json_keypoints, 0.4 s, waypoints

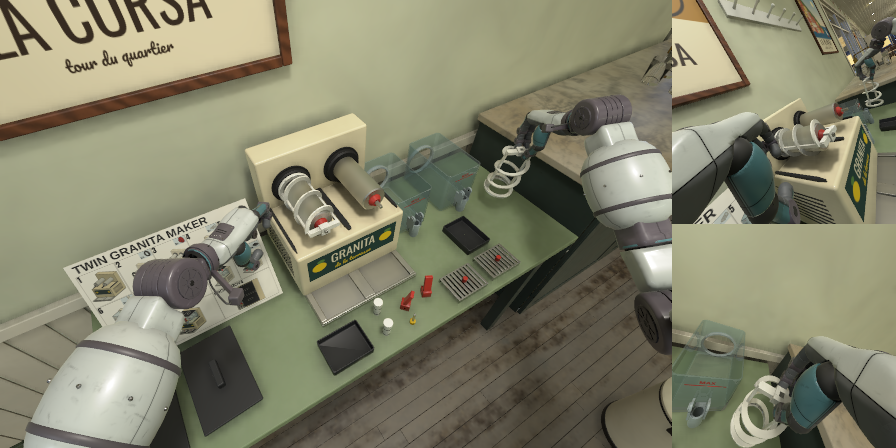R 628 -687 252, 16 -4 -99, 87 -46 16, 16, tips 21 36 153, 29 74 155, 5 70 154. L 687 114 277, 28 -42 -86, -60 62 -50, 28, tips 24 -24 133, 25 -92 135, 8 -54 92. Base. Camera 190 196 869, 58 -31 -75, -50 -87 -2
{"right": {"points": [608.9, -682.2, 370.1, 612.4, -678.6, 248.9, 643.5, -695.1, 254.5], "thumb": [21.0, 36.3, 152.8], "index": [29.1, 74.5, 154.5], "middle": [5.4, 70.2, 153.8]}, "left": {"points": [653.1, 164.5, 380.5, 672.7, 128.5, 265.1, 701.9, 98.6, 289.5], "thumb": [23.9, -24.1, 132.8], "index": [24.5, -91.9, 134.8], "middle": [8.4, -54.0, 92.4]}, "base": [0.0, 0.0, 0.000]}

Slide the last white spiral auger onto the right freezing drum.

{"right": {"points": [495.0, -563.5, 409.3, 541.6, -569.6, 298.4, 558.7, -577.3, 308.0], "thumb": [23.5, 60.8, 145.2], "index": [29.5, 58.3, 148.7], "middle": [6.2, 63.3, 150.7]}, "left": {"points": [653.3, 164.6, 380.5, 672.9, 128.8, 265.1, 702.2, 98.7, 289.6], "thumb": [24.0, -24.2, 132.8], "index": [24.6, -91.7, 134.5], "middle": [8.4, -54.5, 92.0]}, "base": [0.0, -0.1, 0.000]}
